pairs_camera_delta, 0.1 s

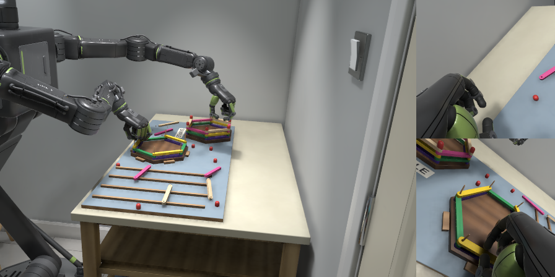R -260 13 1446, -2 92 39, 99 7 -10, 2, tips 17 34 106, 18 57 108, 6 45 62, -10 43 56, -22 42 51. L 48 -65 1435, -11 97 24, -88 -20 43, 8, tips 17 -30 107, 18 -64 108, 6 -44 74, -10 -40 66, -21 -39 60. Base. Camera 557, 5 -94 -34

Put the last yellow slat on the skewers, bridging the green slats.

R: position x=+1 y=-6 z=-3 grip=+8 thumb thumb_x=+0 thumb_y=-5 thumb_z=+1 index index_x=-1 index_y=+6 index_z=+0 middle middle_x=+0 middle_y=+0 middle_z=+2 ring ring_x=+0 ring_y=+0 ring_z=+1 little little_x=+0 little_y=+0 little_z=+0 | L: position x=+0 y=+0 z=+0 thumb thumb_x=+0 thumb_y=+0 thumb_z=+0 index index_x=+0 index_y=+0 index_z=+0 middle middle_x=+1 middle_y=+0 middle_z=+0 ring ring_x=+0 ring_y=+0 ring_z=+0 little little_x=-1 little_y=+0 little_z=-1 | base forward=+0 left=+0 turn_left=+0.0
